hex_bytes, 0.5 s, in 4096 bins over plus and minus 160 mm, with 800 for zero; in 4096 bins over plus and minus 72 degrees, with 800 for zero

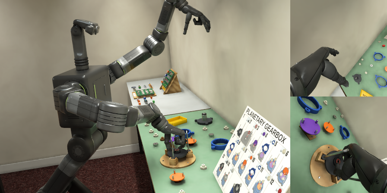R 72 583 1256, 5 98 -18, 92 2 40, 9, tips 18 30 107, 18 62 108, 6 45 63, -10 43 56, -22 42 51. L 253 92 1604, 0 100 0, -97 0 24, 96, tips 15 12 123, 24 -105 124, 6 -106 125, -10 -40 66, -21 -39 60. Base. Camera 628, -3 24 97, 99 12 0

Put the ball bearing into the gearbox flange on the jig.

7FA8027FF800800800DFF80279E81D7F3869827800800800800800800800800800A5A870B718047FD7E926F80376D81180489780F7FE8A0800800800800800800800800800800
